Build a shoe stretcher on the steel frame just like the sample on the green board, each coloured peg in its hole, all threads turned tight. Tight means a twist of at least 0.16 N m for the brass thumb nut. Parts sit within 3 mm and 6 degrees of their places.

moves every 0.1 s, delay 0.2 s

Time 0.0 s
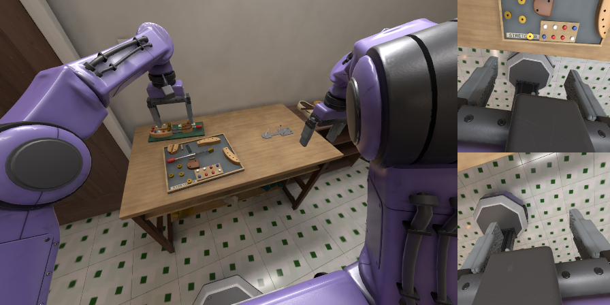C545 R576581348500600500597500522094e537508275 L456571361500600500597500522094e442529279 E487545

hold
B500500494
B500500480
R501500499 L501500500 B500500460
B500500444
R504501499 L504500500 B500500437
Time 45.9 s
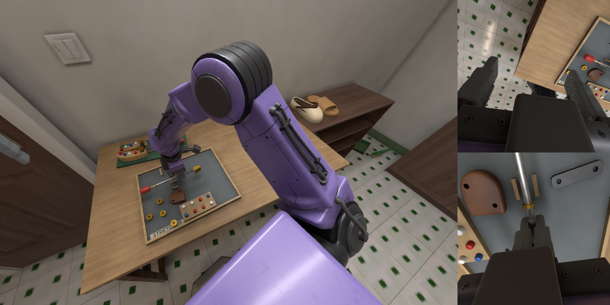C549 R453630338500600500455500589007e505518303 L368569301500600500578500562094e411518229 E461549

R564481536e543482511
R569492540499501500500e541488515
R570498540499501500500
R571499541
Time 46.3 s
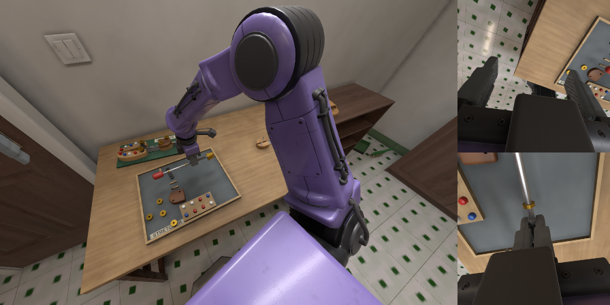C549 R471621349499600500455500589007e519511306 L368569301500600500578500562094e411518229 E461549

R571500540500501500500
R572500540500502500500
R572500540
R572500541
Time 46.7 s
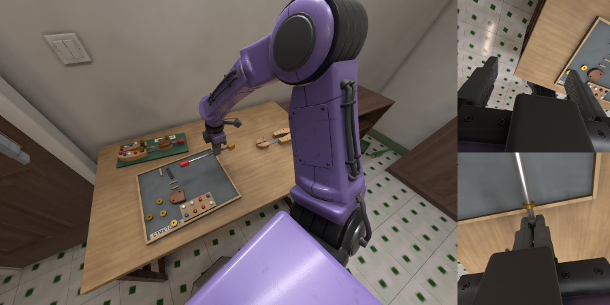C549 R494621362499600499456500590007e533510311 L368569301500600500578500562094e411518228 E461549

R571500541500501500500
R572500541500501500500
R572500541
R572500541500501500500
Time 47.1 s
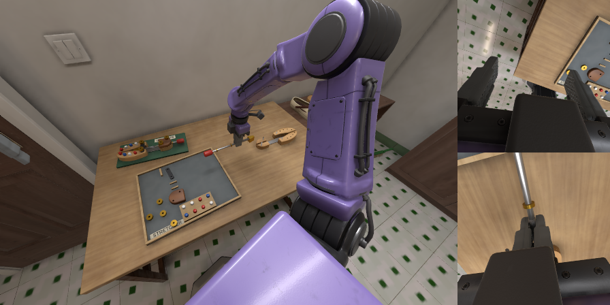C549 R517621375499600499457500590007e547512317 L368569301500600500578500562094e411518228 E461549

R572500540
R571503540500502500500
R569507539
R560518534
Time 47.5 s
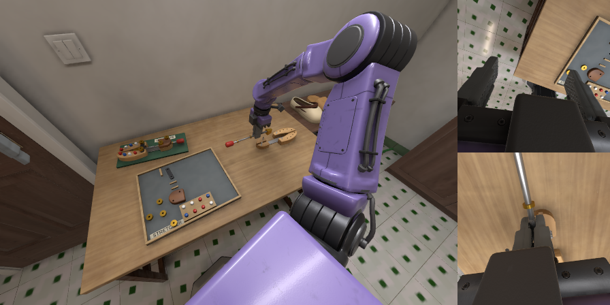C549 R540621388498600499458500591007e559518321 L368569301500600500578500562094e411518228 E461549

R548526527501501500500
R530530517
R516527509
R506518503
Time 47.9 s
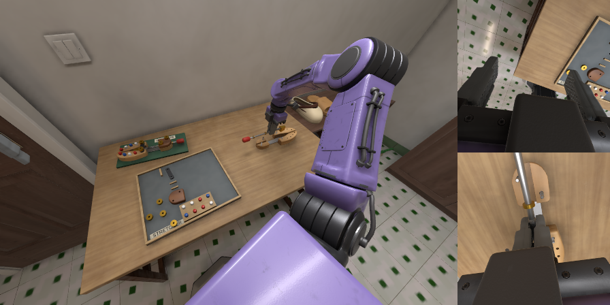C549 R557628397498600499459500591007e566527327 L368569301500600500578500562094e410518228 E461549

R502510501
R500504500
hold
hold
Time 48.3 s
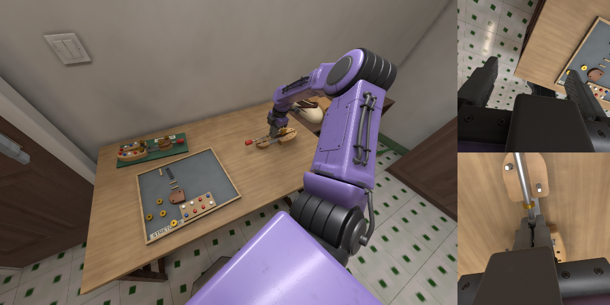C549 R559633398498600499459500591007e567530329 L368569301500600500578500562094e411518228 E461549

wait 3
R500501499
R500502499500499501500
R500503499
R500503499499499501500
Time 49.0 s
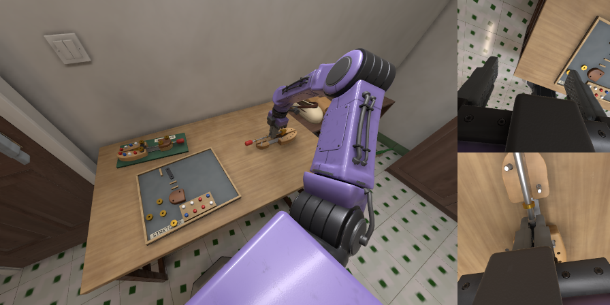C549 R559633398498600499460500591007e567531330 L368569301500600500578500562094e411518228 E461549

R500504499499499502500
R499505499498500503500
R499506500499500504500
R499506500499500504500
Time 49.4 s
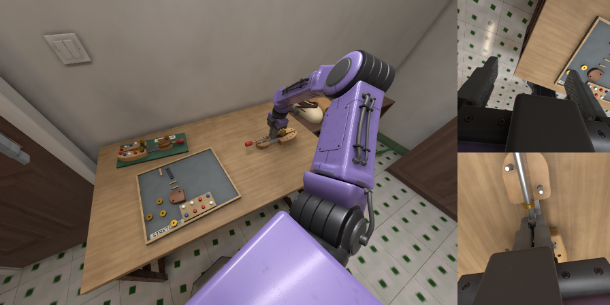C549 R559635398497600498458500591007e568532330 L368569301500600500578500562094e411518228 E461549

R500506500499500503500
R500506499498500503500
R500506499498500503500
R501506499
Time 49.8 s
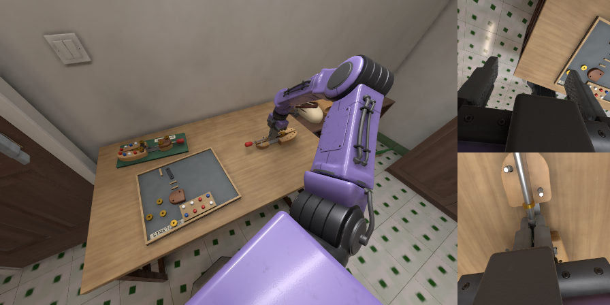C549 R559637398493600497459500591007e570534331 L368569301500600500578500562094e411518228 E461549

R501505501499500503500
R502503501
R503502502
R505500502
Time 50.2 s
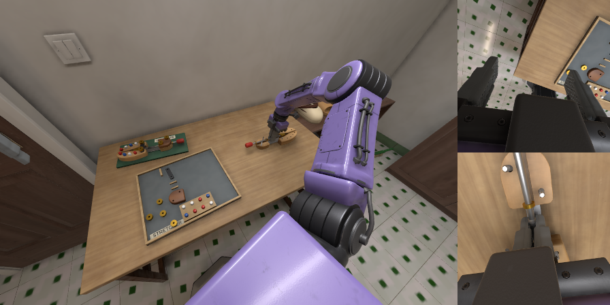C549 R559639398490599495458500591007e571537332 L368569301500600500578500562094e411518228 E461549

R506500502
R505500501500500499500
R503501501501500498500
R501502500501500497500
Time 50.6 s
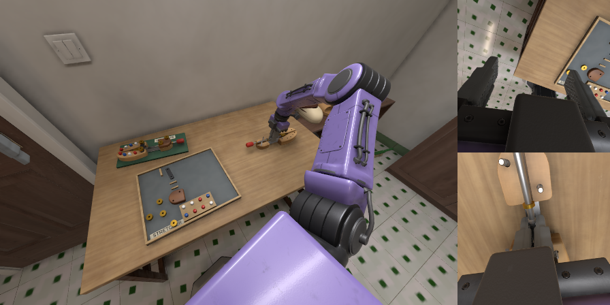C549 R560640399489599495459500591007e572538332 L368569301500600500578500562094e411518228 E461549

R500503500502500497500
R500503500502500496500
R500504500502500496500
R500504500502500496500
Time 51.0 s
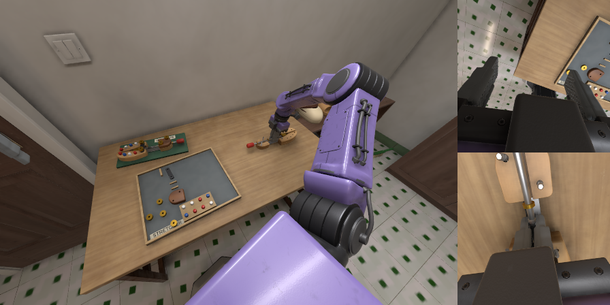C549 R561641399493600497459500591007e570537332 L368569301500600500578500562094e411518228 E461549

R500504499
R500503499501500498500
hold
hold
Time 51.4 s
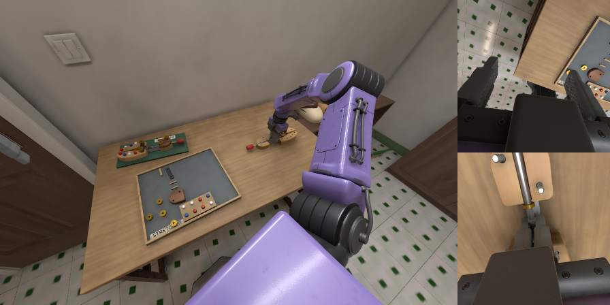C549 R561642399497600499459500591007e568536333 L368569301500600500578500562094e411518228 E461549

hold
R500501500500500500512
hold
hold
hold
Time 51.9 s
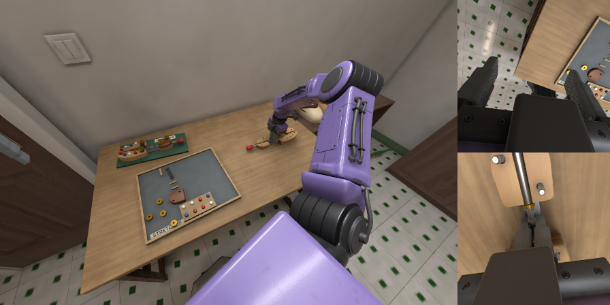C549 R561643399498600499459500591019e568536333 L368569301500600500578500562094e411518229 E461549

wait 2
R500490500500500500507
R499479499
R494466497500502500500
R486459493500505500500
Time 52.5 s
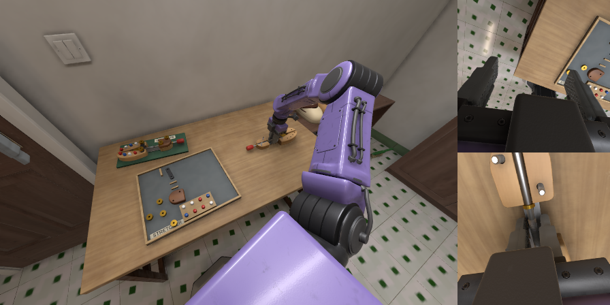C549 R561642399498600499459500591026e568535332 L368569301500600500578500562094e411518228 E461549

R466462486500510500500
R447470478499516499500
R431483472499520499500
R424492469499523499500e447475488
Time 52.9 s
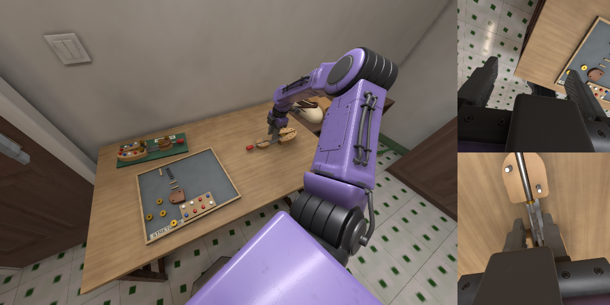C549 R555629396497600500465499594026e563526327 L368569301500600500578500562094e410518229 E461549

R422498467499524500500e444480487
R422500467499525500500
R422500467499526500500
R422501467499526500500
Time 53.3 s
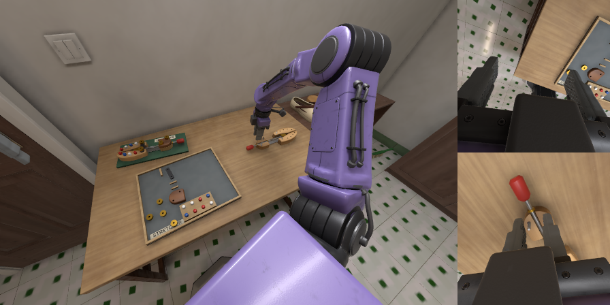C549 R531626387498600500490500599026e546518323 L368569301500600500578500562094e411518229 E461549

R422500467500527500500
R422501467500527500500
R422500467500527501500
R422500467499527501500
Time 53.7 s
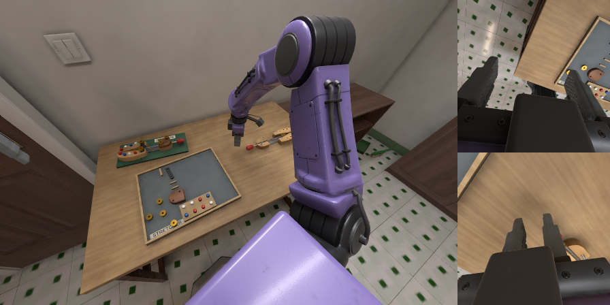C549 R506626376499600500519500598026e527516317 L368569301500600500578500562094e411518229 E461549

R422500467499527501500
R422500468499526500500
R422500467500525500500
R422500467500524500500e464516482
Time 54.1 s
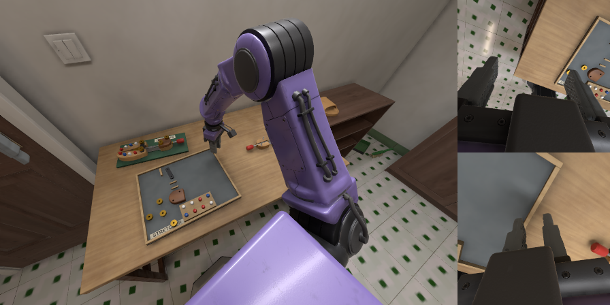C549 R480626366499600500549501587026e510518309 L368569301500600500578500562094e411518229 E461549

R422501467500524500500e473518492
R424502468500523500500e481520503
R431505472500520500500e484523509
R441509476500516500500e485525511
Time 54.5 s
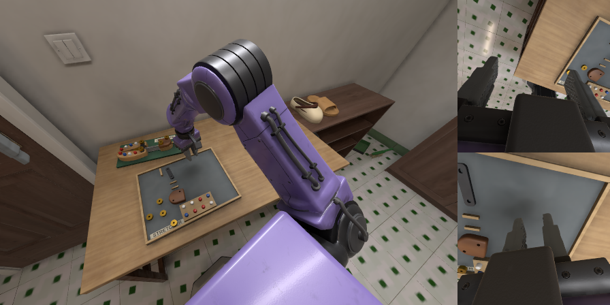C549 R455627356500600500571500571026e500524305 L368569301500600500578500562094e411518229 E461549

R458514483500510501500e486524510
R473516489e491520510
R487514495500502501500e497513509
R495509499e501507509
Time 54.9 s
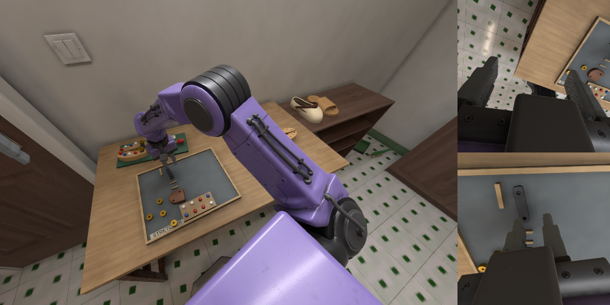C549 R436630348501600500582499558026e495532308 L368569301500600500578500562094e411518229 E461549

hold
hold
hold
hold
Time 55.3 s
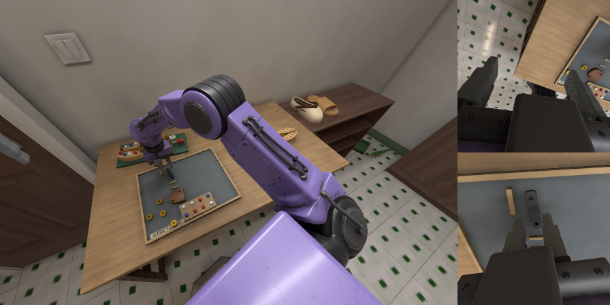C549 R434633347500600500582500557026e495534310 L368569301500600500578500562094e411518228 E461549

R501512500
R501522500
R501528500
R500525500
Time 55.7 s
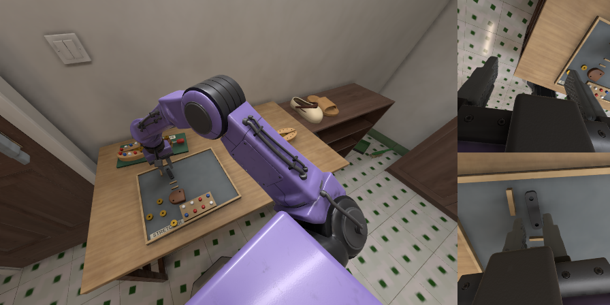C549 R434636347500600500582500557026e494535310 L368569301500600500578500562094e411518229 E461549

R500517500
R500510500
R501505500
hold
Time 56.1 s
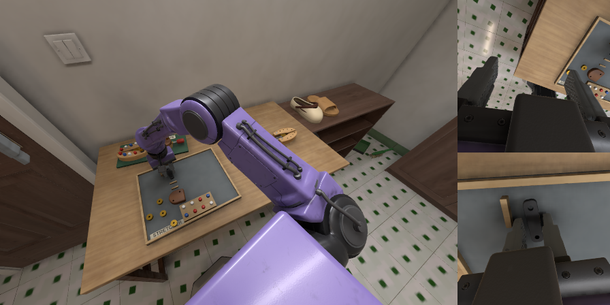C549 R434642347500600500582500557026e492539311 L368569301500600500578500562094e411518229 E461549

hold
hold
hold
R500499500500500500474
hold
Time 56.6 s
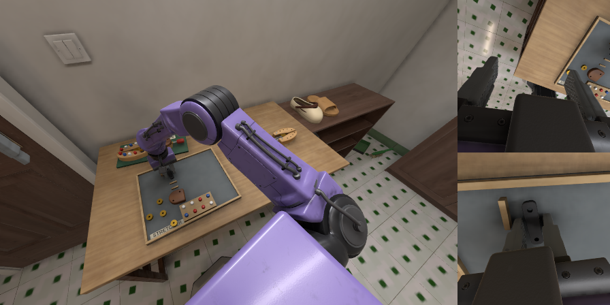C549 R434643347500600500582500557026e492539312 L368569301500600500578500562094e411518229 E461549

hold
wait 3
R500491500
R501481500
R504468502
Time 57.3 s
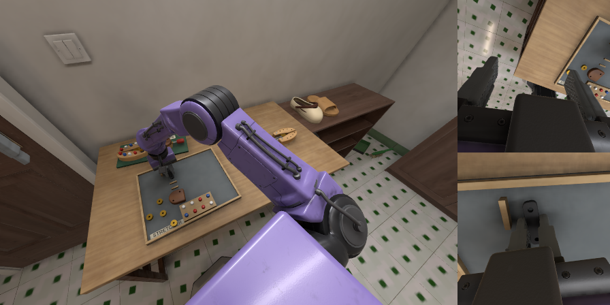C549 R434643347500600500582500557017e492539311 L368569301500600500578500562094e411518229 E461549

R512461504
R530461513500501500500
R549467521500502500500
R565479528
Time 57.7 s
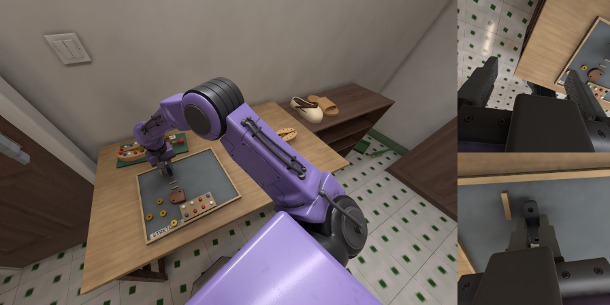C549 R436633348500600500582500557017e497531310 L368569301500600500578500562094e411518229 E461549

R573490532499503499500
R576497533499503499500
R576500533499504499500
R576501533500503499500
